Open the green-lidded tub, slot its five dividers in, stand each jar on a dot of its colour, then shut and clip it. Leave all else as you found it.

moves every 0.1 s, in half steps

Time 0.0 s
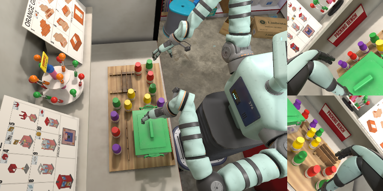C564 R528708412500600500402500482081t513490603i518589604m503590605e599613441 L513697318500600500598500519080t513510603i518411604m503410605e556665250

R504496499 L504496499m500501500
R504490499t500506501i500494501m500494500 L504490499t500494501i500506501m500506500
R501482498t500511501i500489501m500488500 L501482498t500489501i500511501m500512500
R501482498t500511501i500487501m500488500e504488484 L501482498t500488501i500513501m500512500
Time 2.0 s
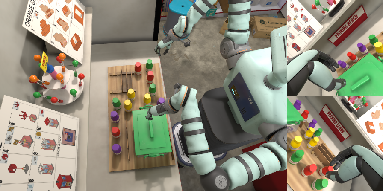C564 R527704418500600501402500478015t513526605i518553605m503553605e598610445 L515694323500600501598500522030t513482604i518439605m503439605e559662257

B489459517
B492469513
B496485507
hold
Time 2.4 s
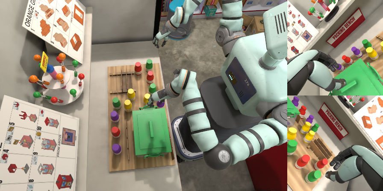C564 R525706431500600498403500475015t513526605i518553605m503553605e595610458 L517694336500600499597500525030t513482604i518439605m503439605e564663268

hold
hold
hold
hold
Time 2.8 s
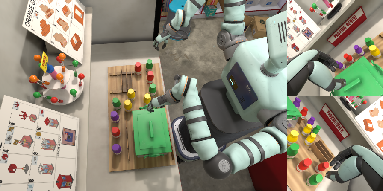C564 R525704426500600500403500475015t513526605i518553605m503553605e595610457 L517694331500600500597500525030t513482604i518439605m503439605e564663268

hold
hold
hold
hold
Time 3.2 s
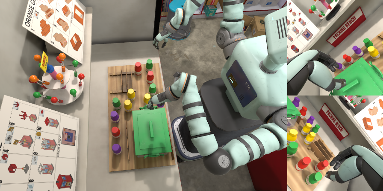C564 R525705427500600500403500475015t513526605i518553605m503553605e595610457 L516694332500600500597500525030t513482604i518439605m503439605e564663268

hold
L502498499502502499500
L501504496506506498500
L498514478513512496500e516564468
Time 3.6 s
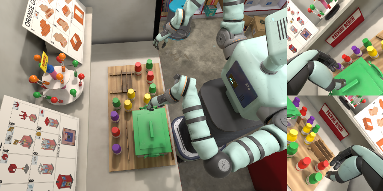C564 R525705427500600500403500475015t513526605i518553605m503553605e595610457 L516695331501600502597498523030t513482604i518439605m503439605e564665266

L493522454520516498500e529598456
L489528432521516502500e543606448
L489528418518512505500e553600452
L493526419513506509500e555586459
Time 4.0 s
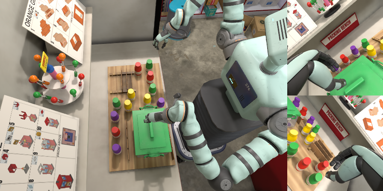C564 R525705427500600500403500475015t513526605i518553605m503553605e595610457 L513702316501598518599497511030t513482604i518439605m503439605e573686256

L498520436507502509500e546560472
L502510464e525532487
L501502489
hold
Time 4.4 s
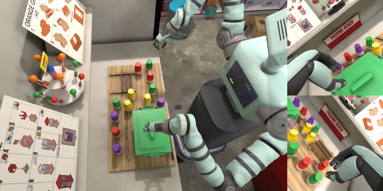C564 R525705427500600500403500475015t513526605i518553605m503553605e595610457 L513704310498598520599500510030t513482604i518439605m503439605e580695252

hold
hold
L504496499
hold
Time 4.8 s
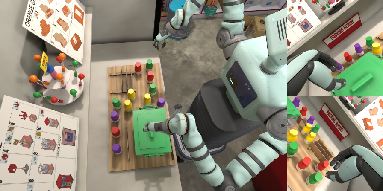C564 R525705427500600500403500475015t513526605i518553605m503553605e595610457 L513704310498598520599500510030t513482604i518439605m503439605e580695252

L504496501
hold
L502496501
hold
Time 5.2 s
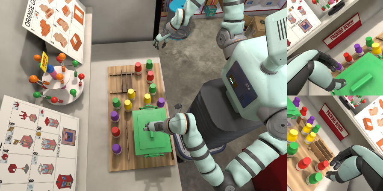C564 R525705427500600500403500475015t513526605i518553605m503553605e595610457 L513704310498598520599500510030t513482604i518439605m503439605e579695252

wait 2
R502496499
R498498501498504501500
R492500500494508502500e495524533
R483502499490510503500e495540547
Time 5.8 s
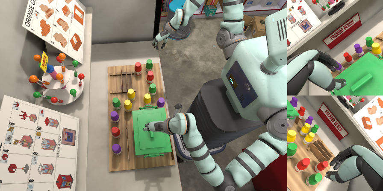C564 R524705427500600498402499478015t513526605i518553605m503553605e594612460 L513704310498598520599500510030t513482604i518439605m503439605e579695252

R479504498488514503500e491552555
R473508493487516504500e483566559
R468510484486518502500e474582563
R465514472483518499500e461600561
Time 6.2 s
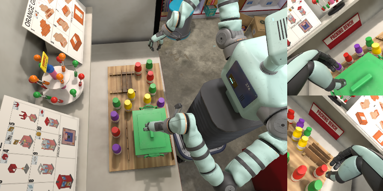C564 R517707425497599487401496490015t513526605i518553605m503553605e591626473 L513704310498598520599500510030t513482604i518439605m503439605e579695252

R462518461480518497500e450610552
R463520444482516497500e435620535
R464518425484514494500e424622518
R467516407484510494500e410624490
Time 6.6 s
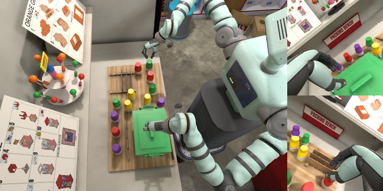C564 R508712413499596474400500503015t513526605i518553605m503553605e577652481 L513704310498598520599500510030t513482604i518439605m503439605e579695252

R474510393488504493500e403618467
R483502382492500494500e401606445
R492494371495496495500e402594426
R502484368497494497500e408574410
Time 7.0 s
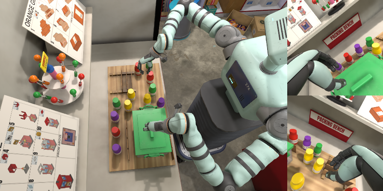C564 R504714391503594467400505504015t513526605i518553605m503553605e555675469 L513704310498598520599500511030t513482604i518439605m503439605e579694252

R511478372500492500500e417560399
R519472378501488504500e429544396
R525470391502488506500e444534397
R528468407504490507500e457520406
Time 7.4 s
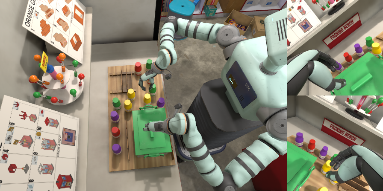C564 R507708360506595468400505496015t513526605i518553605m503553605e539686447 L513704310498598520599500511030t513482604i518439605m503439605e579695252

R526472422504490507500e467510420
R523478442502492506500e478508438
R518482462501496504500e487506460
R512488482501498502500e495504476
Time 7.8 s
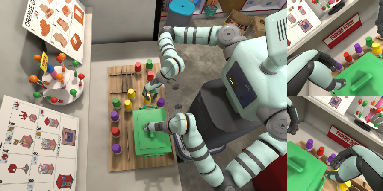C564 R511704347503596471400501491015t513526605i518553605m503553605e533687432 L513704310498598520599500511030t513482604i518439605m503439605e579695252

Re500504492
hold
R502498501
hold
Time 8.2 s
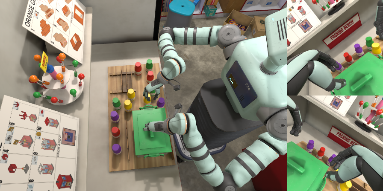C564 R512703345503596471401500490015t513526605i518553605m503553605e533687431 L513704310498598520599500510030t513482604i518439605m503439605e579695252

hold
hold
R501498502
R501498504
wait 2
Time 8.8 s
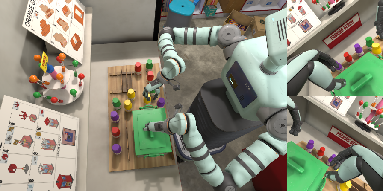C564 R511704346503596471400500490015t513526605i518553605m503553605e534687432 L513704310498598520599500510030t513482604i518439605m503439605e579695252

hold
R502504499e495492505 L502504499e499494490
R502520499e491488511 L502520499e498488478
R500536500e487498512 L502536499e496494472
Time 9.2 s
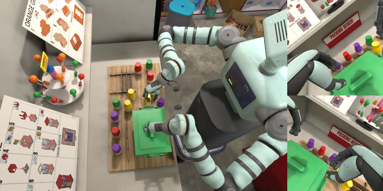C564 R511707346503596471401500490015t513526605i518553605m503553605e533686433 L513708310498598520599500511030t513482604i518439605m503439605e579693249

R500546500e486508510 L500546500e495504474
R500546500e486514508 L500548500e494510479
R502536501e487514506 L502538499e493512481
R504534501e487514504 L504534501e491512484
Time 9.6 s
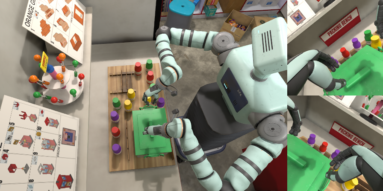C564 R511717346503596471400500490015t513526605i518553605m503553605e530688435 L513718310498598520599500511030t513482604i518439605m503439605e578695244

R504528501e486510502 L505528503e489506484
R504516501e486502502 L504514501e488498487
R504500501e492490500 Le493488491
Re498490501
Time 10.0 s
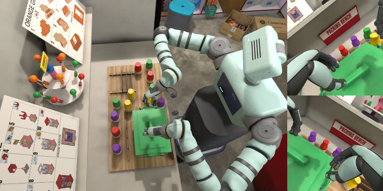C564 R511721346503596471400500490015t513526605i518553605m503553605e527688435 L513722310498598520599500511030t513482604i518439605m503439605e576695241

L504494501
hold
hold
Le499514502
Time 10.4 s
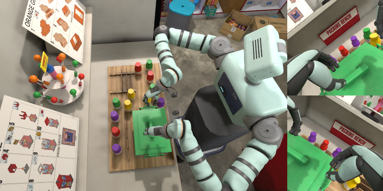C564 R512721346503596471400500490015t513526605i518553605m503553605e527687435 L513721310498598520599500510030t513482604i518439605m503439605e576694241

Le496548514
Le495580526
L502498501e494590537
Le495592547
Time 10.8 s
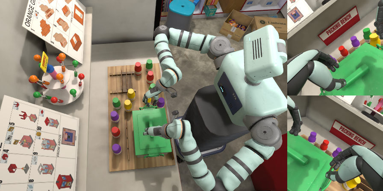C564 R511721346503596471400500490015t513526605i518553605m503553605e527687435 L513722310498598520599500510030t513482604i518439605m503439605e576708246

Le496590557
Le495580562
Le497550542
hold
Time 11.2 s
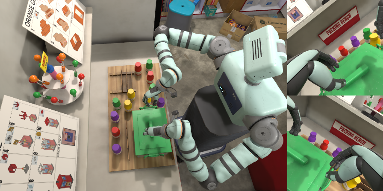C564 R511721346503596471401500490015t513526605i518553605m503553605e527688435 L513722310498598520599499510030t513482604i518439605m503439605e575724257

hold
hold
R502540499 L504542499
R501576498501498502500 L502582499t500493499i500503499m500502499
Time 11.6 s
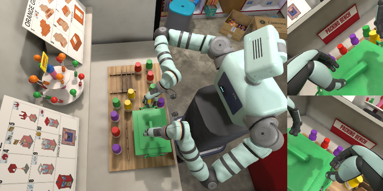C564 R511725346503596471401500490015t513526605i518553605m503553605e527690435 L513726310498598520599500510030t513482604i518439605m503439605e577727258

R502564499 L500570500t500498500i500501500m500502500
R502536501 L502540499t500495499i500503500e522534510
R502514499 L504516501t501488497i500508499m500504499e510518507
Lt500501500i500499500m500500501
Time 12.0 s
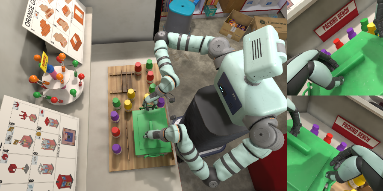C564 R511735346503596471401500489015t513526605i518553605m503553605e528698436 L513737310498598520599500510017t513473603i518445604m504443604e582735260

Lt500505501i500498500m500499500
Lt500508502i500497501
R502498501 Lt500504501
hold
L500498500
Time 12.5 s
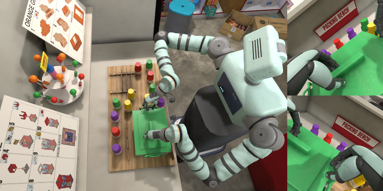C564 R511735346503596471401500489015t513526605i518553605m503553605e528698436 L513737310498598520599500510026t513480604i518441605m503441605e582735260

hold
L501498502
hold
hold
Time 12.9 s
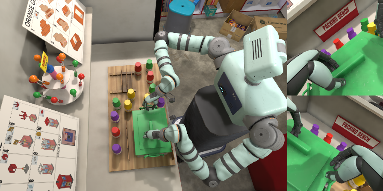C564 R511735346503596471401500489015t513526605i518553605m503553605e528698436 L513737310498598520599500510026t513480604i518441605m503441605e582735260

hold
Lt500495500i500505500m500504500
hold
Lt500495500i500506500m500504500
Lt500496500i500506500m500504500
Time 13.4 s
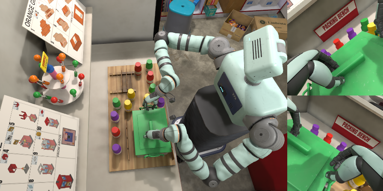C564 R511735346503596471401500489015t513526605i518553605m503553605e528698436 L513737310498598520599500510018t513476605i518446606m504445605e582735260

Lt500496500i500506500m500504500
Lt500501500i500501500m500504501
R502496506 Lt500498499i500504499m500499500
R501496512 Lt501486495i499511496m500503498
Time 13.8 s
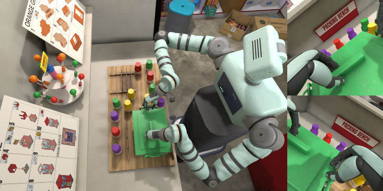C564 R511735347503596471401500489015t513526605i518553605m503553605e528697436 L512737310498598520599500511015t513476605i518448606m503447605e582735260

R502498514498502499500 Lt503474489i499518492m500507496
R500498515 Lt504467484i499523489m500511495
R500502521500500500500 Lt504468485
R498508528 Lt503469485i499523489m501509496
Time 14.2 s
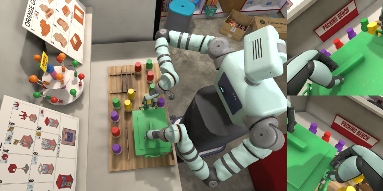C564 R511736350503595470401500489015t513526605i518553605m504553605e530698440 L513737310498598520599500510012t513473604i516449605m503448604e582735260

R499512532
R500516529
R499522525
R499524519
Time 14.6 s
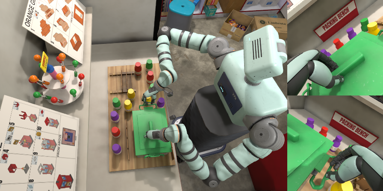C564 R510740356503595470401500490015t513526605i518553605m504553605e533699446 L513737310498598520599500511012t512473604i516449605m504448604e582735260

R501514510
hold
hold
hold
Rt500495500i500505500m500505500 Lt502483494i500512496m500505498
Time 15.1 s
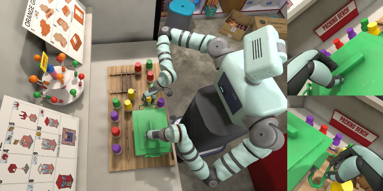C564 R510742357503595470401500490015t513526605i518553605m504553605e534700448 L513737310498598520599500511012t512473604i516449605m504448604e582735260

Rt500493500i500506500m500506500 Lt500501500i500501500m500501500
Rt500495500 Li500499500m500499500
Lt500501500i500499500m500498500
Lt500501500i500498500m500498500
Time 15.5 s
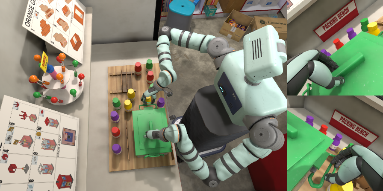C564 R510742357503595470401500490026t513520605i518558605m503558605e534700448 L513737310498598520599500510017t512476604i516447606m504446605e582735260

R504490499 L505492496501500502500t500502500i500497500m500497500
R503460489 L507468481502500501500m500498500
R503428474 L510446462504500501500i500498500m500500499
R506430448502500501500 L514454440507500502500m500501500
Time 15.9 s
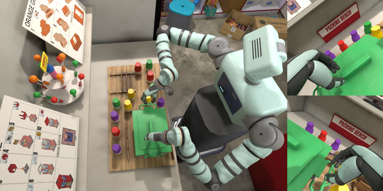C564 R510734355503595470401500490026t513520605i518559605m503559605e532696445 L514731306497598521599500511020t512478604i516444606m504445605e582732256

R506448427504500501500 L518478424509500502500i501499499m500500501
R507470415 L519498420511500501500m500499501e549516467
R507488409504500501500 L517512429511500501500i501500500e550526479
R507498409 L511526459e540526495
